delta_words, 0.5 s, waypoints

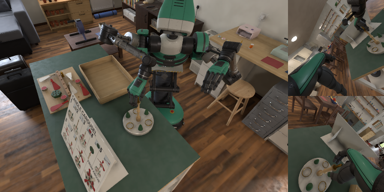R -16 633 530, -1 100 0, -61 -1 -79, 34, tips 14 22 125, 24 70 126, 9 72 125, -10 41 62, -22 40 56. L 330 525 537, -9 90 -42, 70 35 62, 96, tips 15 12 123, 21 -106 124, 4 -106 125, -13 -107 122, -28 -104 102. Base. Camera 834, 2 74 67, 100 -2 0

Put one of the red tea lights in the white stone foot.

R up 7 away 1 open 12t500492500i500509500m498508500r500499503l500500502 L right 0i500500500m500500500 B500500500
